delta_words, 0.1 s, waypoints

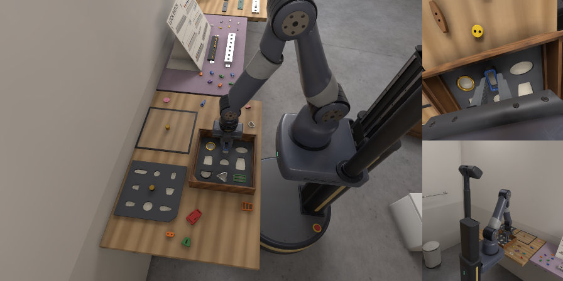R 69 829 548, 1 100 0, 99 -1 -12, 21. Base. Camera 871, 1 83 56, 100 -1 0

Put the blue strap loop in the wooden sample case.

R down 17 near 1 tipaway 0 close 6 B500500500
